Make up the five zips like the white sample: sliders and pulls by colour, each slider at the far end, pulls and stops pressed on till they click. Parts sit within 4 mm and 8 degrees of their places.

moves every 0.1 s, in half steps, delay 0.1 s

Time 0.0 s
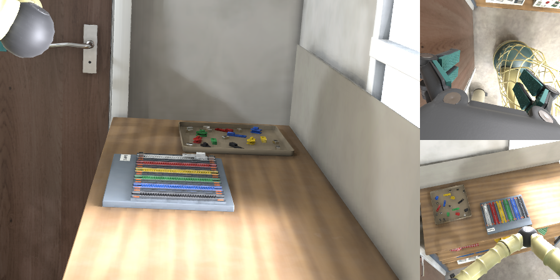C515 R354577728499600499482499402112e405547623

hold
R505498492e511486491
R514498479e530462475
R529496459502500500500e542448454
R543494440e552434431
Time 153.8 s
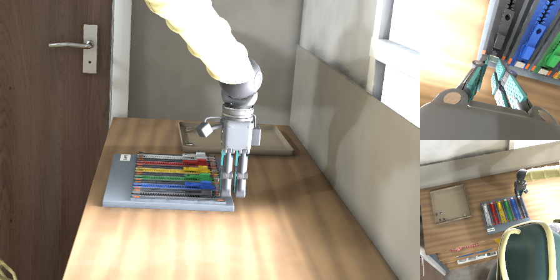C515 R518619596500600500496500600019e460494514

hold
hold
R500504500
R502502500
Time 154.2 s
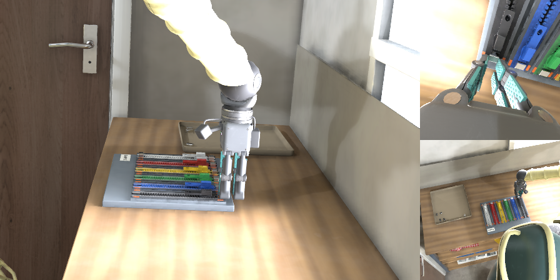C515 R517620596500600500496500600019e461495515

R504500502
R506500501
hold
hold
R506500501500500498515
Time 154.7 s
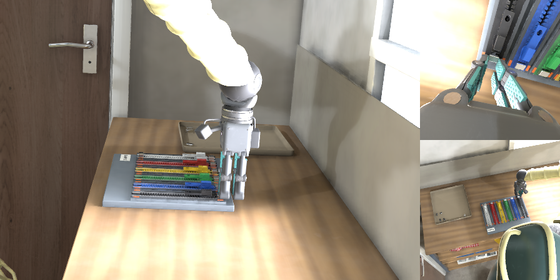C515 R517620596499600500496500600019e461495515

R506500501500500498511
hold
hold
R498488502
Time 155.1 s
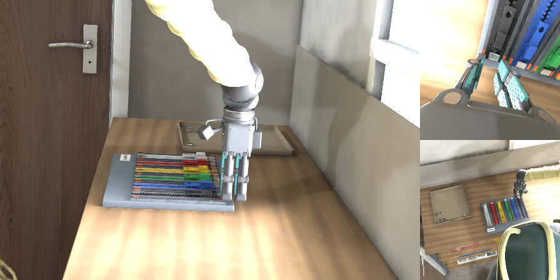C515 R518620596500600500496500600030e461495515

R498472504
R497462514
R496462528
R496470547500494500491
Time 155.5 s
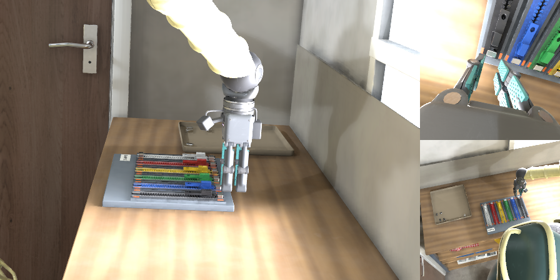C515 R518613599500600500496500600030e460493514

R497478562500488500500
R495484581500480500500
R494486597500468500500e535540539
R493492611500456500500
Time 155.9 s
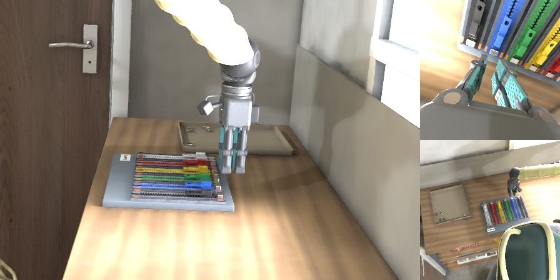C515 R517609618500600500476500597021e466499520

R492498623500448500500
R495498633500442500500
R494498637498440500500
R492498637500442498500e554554594
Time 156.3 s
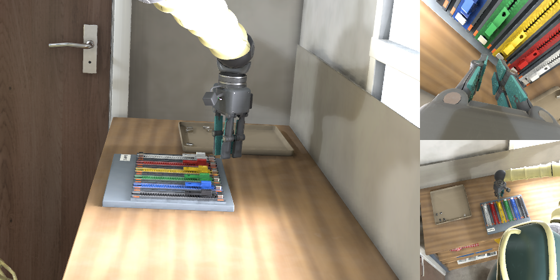C515 R516609647500600500437500578021e478510537

R492498637500442498500e551552600
R491498635500442500500e549542604
R494496637500442500500e546536611
R492500637500442498500e540536613
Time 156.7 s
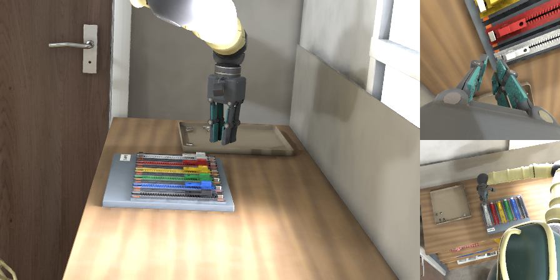C515 R515609676500600500410500544021e489520560

R492500637502440498500e536530617
R491500635500440500500e532524622
R492496637500442500500e527518624
R492498637500442498500e521514627
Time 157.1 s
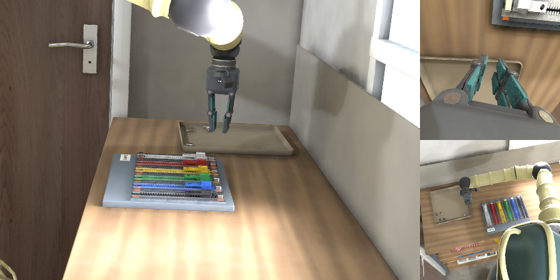C515 R513609702499600500400499506021e496525587

R491500635502442498500e515512625
R491502635502446500500e509510628
R493506633500452500500e501510630
R494516621500464498500e492514619
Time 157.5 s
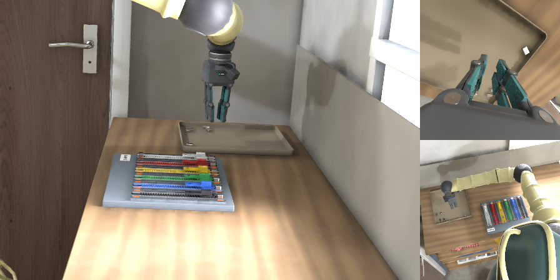C515 R512610731499600499406499466021e498528615

R493526601502482498500
R494532569
R499532534
R501526512
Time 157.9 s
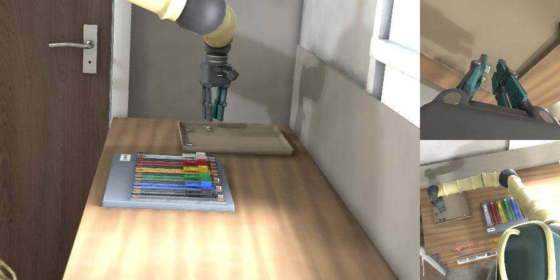C515 R511617748500600500409500459021e495531632

hold
hold
R500500498
hold
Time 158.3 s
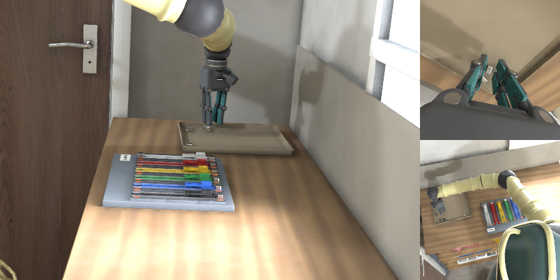C515 R511617748500600500409500459021e495532632

hold
hold
R500500498
hold
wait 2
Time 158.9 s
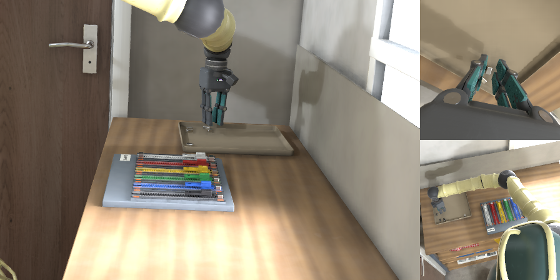C515 R511618747500600500409500459021e495532632

R498510500500498500500
R494520503
R494524503
R498522500
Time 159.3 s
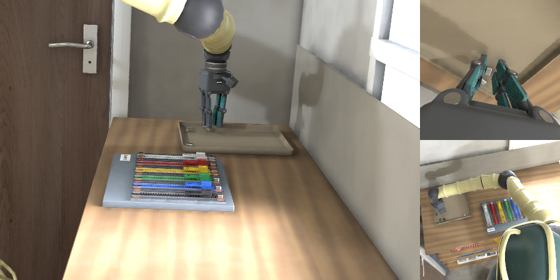C515 R510621748500600500409500458021e494533633

R502516500
R500508500
R500504500
R500502500500500500479
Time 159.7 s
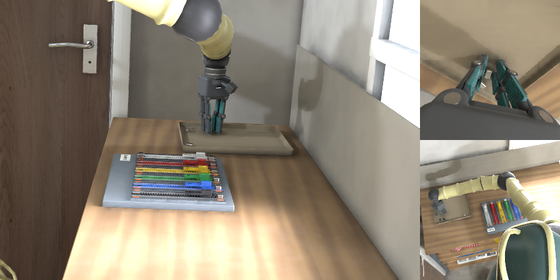C515 R510624748500600500409500458021e494534633

hold
hold
hold
hold
hold
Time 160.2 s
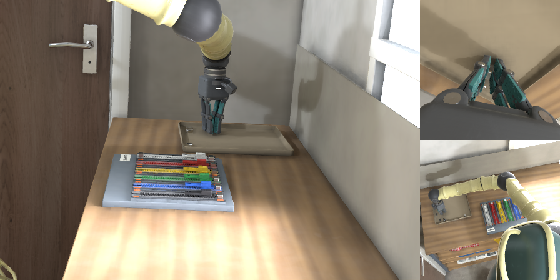C515 R510624748500600500409500458011e494534633

R498478498
R496456494e509484485
R487440471500502500500e515478459
R473442440500504500500e516480430
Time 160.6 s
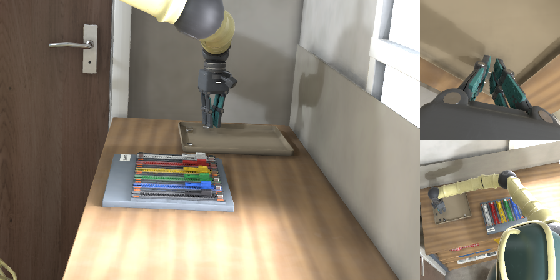C515 R509616745500600500409500459011e495531629

R462456407500510500500
R450474384498514502500
R445488372498516502500e501492373
R443496370498516502500e493494372
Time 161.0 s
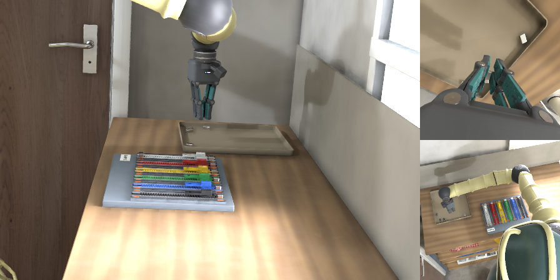C515 R498609719501600501405502469011e498527604

R443502368498516502500e485494375
R441502369498518502500e479488375
R443502370498518502500e475482378
R443502370498516502500e471476378
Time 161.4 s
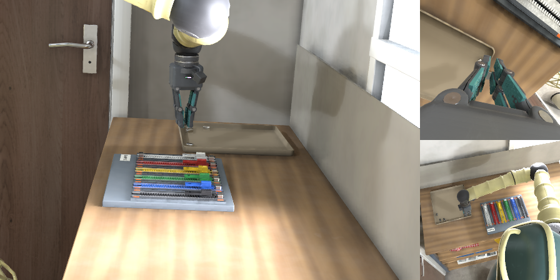C515 R486609691501600501402501481011e494525577

R443502368498516502500e464476379
R441502369498518502500e458472379
R443504370500516502500e452466382
R443510374500514502500e448462390
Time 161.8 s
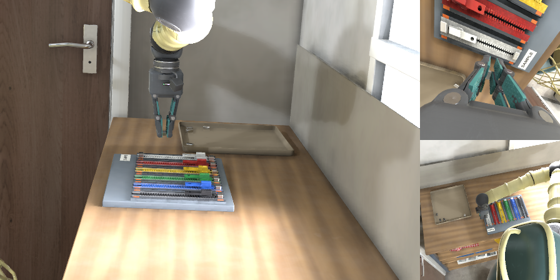C515 R475609666501600501400501491011e485519551

R451518392498510502500e454466410
R460524413e460476429
R475530444e474488458
R487528471
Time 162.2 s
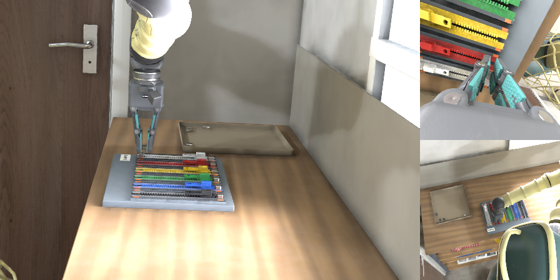C515 R467615647500600500400500496011e476513536

R495518490
R498506498
hold
hold
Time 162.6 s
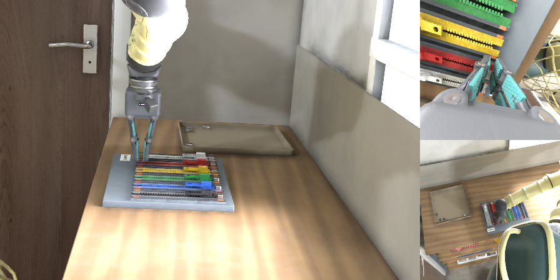C515 R466616646500600500400500496011e476513535

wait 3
R498498502
hold
R500500502
hold
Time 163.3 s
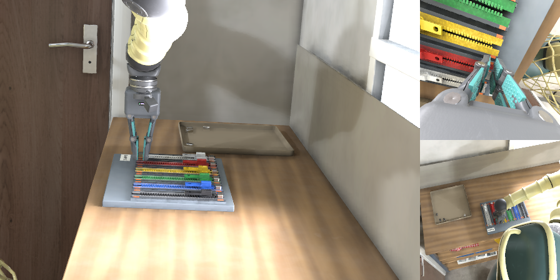C515 R466616646500600500400500496011e476513535

hold
R498506498
R496512498
R496514500
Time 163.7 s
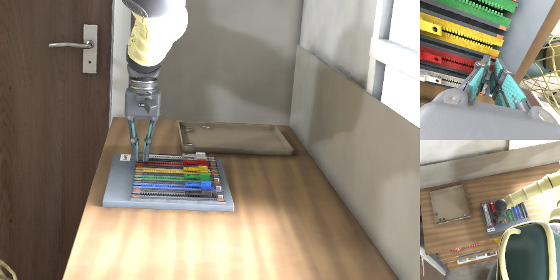C515 R466618646500600500400500496011e476514536

R498514500
R500514500
R500512500
R498510500
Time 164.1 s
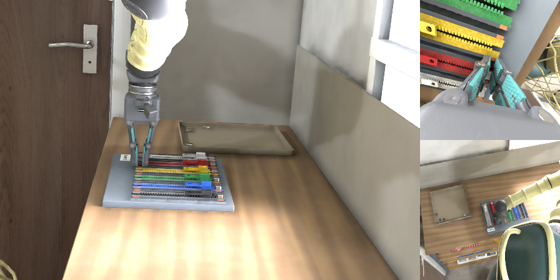C515 R466620646500600500400500496011e476514536

hold
R498506500
R498504500
R496504500500500500500
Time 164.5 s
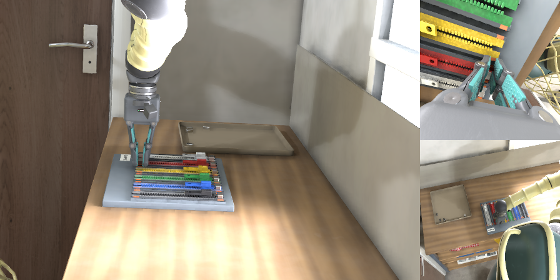C515 R466620646500600500400500496011e476514536

R494504501
hold
hold
R496502500
R498500500498500502514
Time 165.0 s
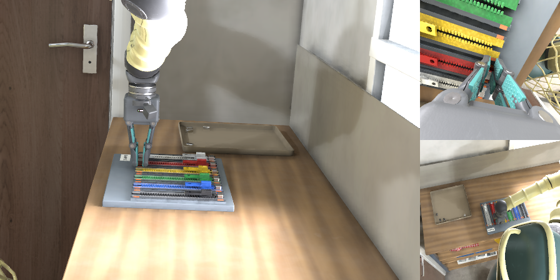C515 R466620646501600501400501496011e476514536

R498500500498500502507
hold
R498500500500500500500
hold
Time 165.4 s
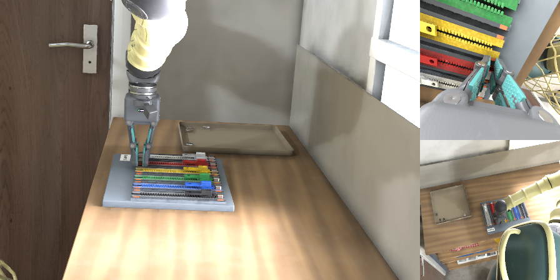C515 R466620646500600500400500496011e476514536

hold
R500496502
R502482504
R503464510
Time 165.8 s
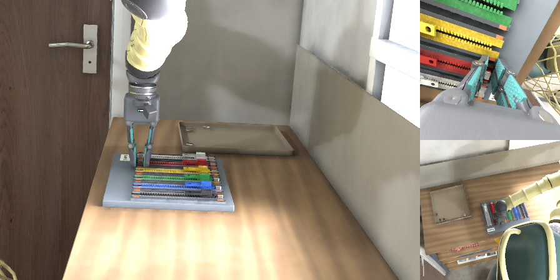C515 R466619646500600500400500496018e476514536

R511458535
R524460564500502500512e526518544
R534472593500504500500e538534571
R542482613500504500500e546540594
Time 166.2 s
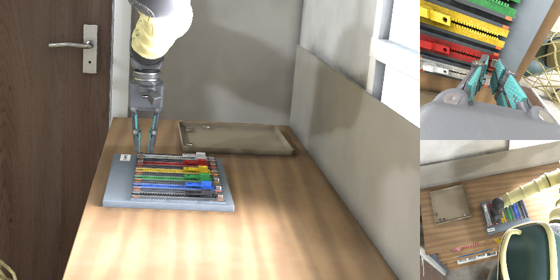C515 R470611655500600500400500497026e481516544

R545490623500506500500e547542608
R543496623500506500500e544536613
R543498623500506498500e538534615
R545498625500506498500e532532616
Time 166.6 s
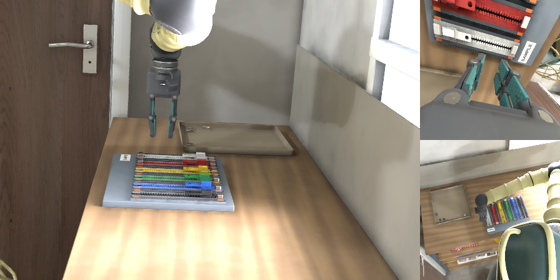C515 R479609681499600500400499501030e491525568

R545498623500506500500e526528614
R545498623502506500500e522522615
R545498623502508498500e516520615
R545500623500508498500e512516617
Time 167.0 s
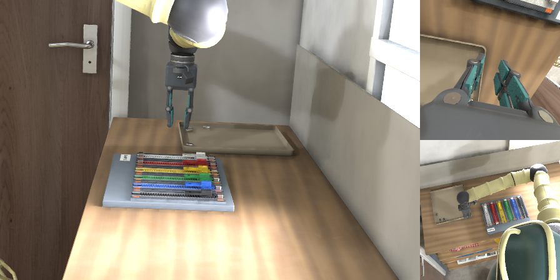C515 R490609711499600500400499507030e496530594

R545500623502506498500e506512618
R545500623502506498500e500512616
R544506621502506498500e494510617
R542512615502504498500e490508615
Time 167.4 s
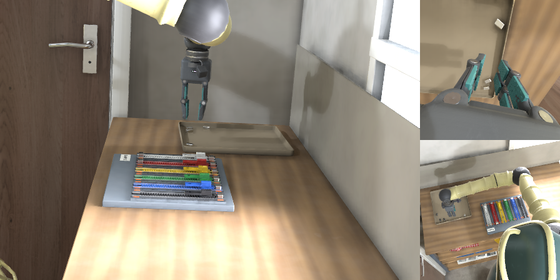C515 R500610738499600500401499511030e496532620

R536522597e486508600
R528530574e485510578
R518532545502502496500e486514547
R510528519e490514523
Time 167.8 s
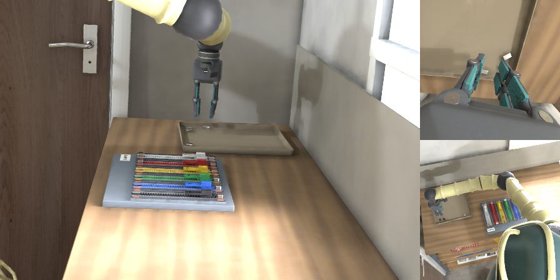C515 R506614754499600500401499512030e492534638

R504518504
hold
hold
hold
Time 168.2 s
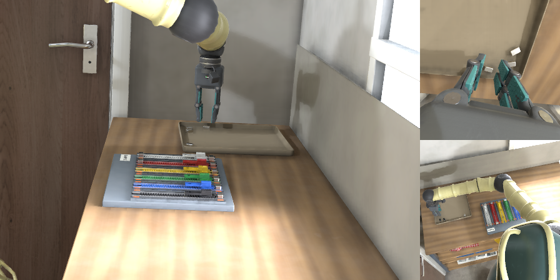C515 R507617755500600500401500513030e492535639

hold
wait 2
R498500498
hold
R500500500
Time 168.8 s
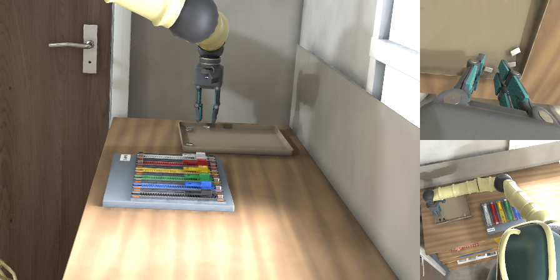C515 R506617755501600500401500513030e492535638

hold
hold
R500510500500498500500
R500522502
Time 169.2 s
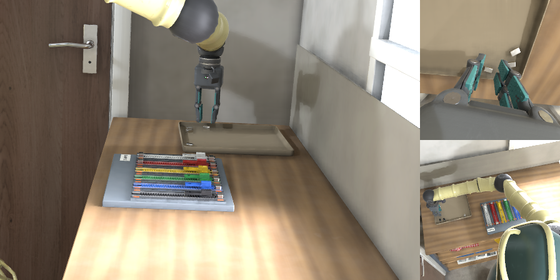C515 R507618755501600500401500513030e492536638

R498526502
R498520502
R500514500
R500510498500500500500
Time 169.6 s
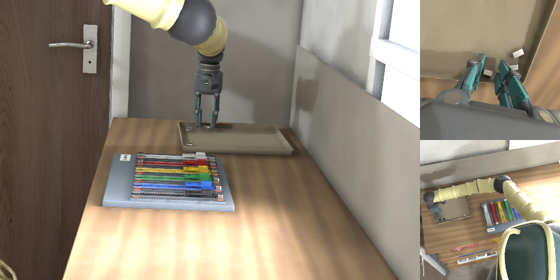C515 R506623755500600500401500512030e491537640

hold
R500502500
R500500502500500500470
hold
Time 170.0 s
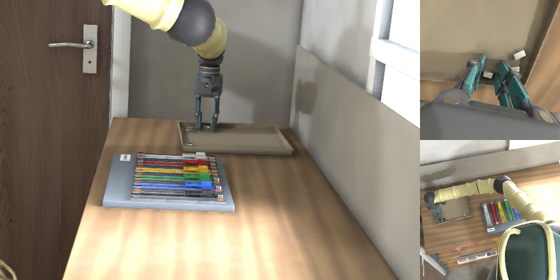C515 R507624755500600500401500512030e491538640

R500498500
hold
hold
hold
R498478500
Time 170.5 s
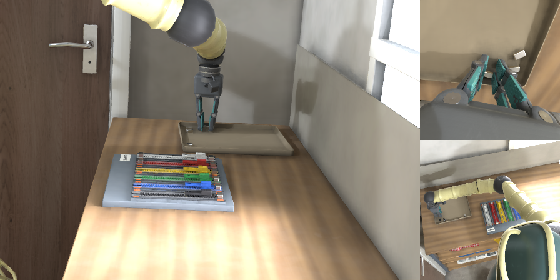C515 R507624755500600500401500512019e491538640

R497456494
R491442469500494500500e519476460
R481444439500484500500e520482430
R472456404500466500500
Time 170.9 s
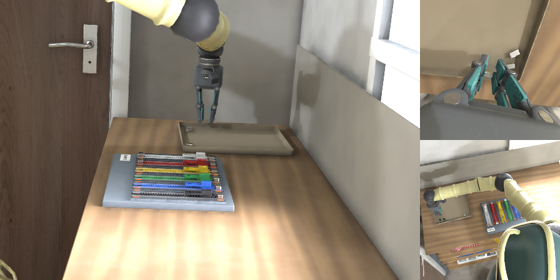C515 R505614751501600500400501509019e494533631

R464474379498448502500
R461488367498438502500e513476372
R458496365496434502500e505478373
R458500365496434502500e499474376
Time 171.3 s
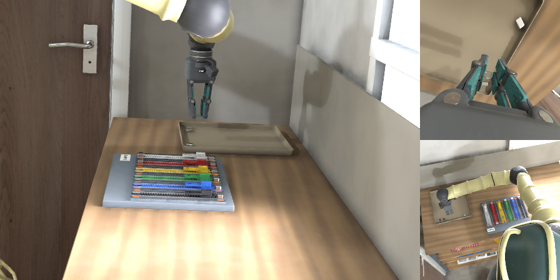C515 R497609722501600501407501465019e497528604

R458502365498434502500e493470376
R458502365498434502500e487466377
R458502363498434502500e479466377
R458502365498434500500e473464378
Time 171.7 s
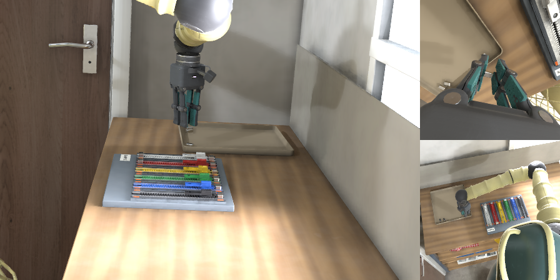C515 R489609697501600501430501429019e495521577

R458502365498434500500e466464380
R458500365498434500500
R458502363498436502500
R458506365498440502500
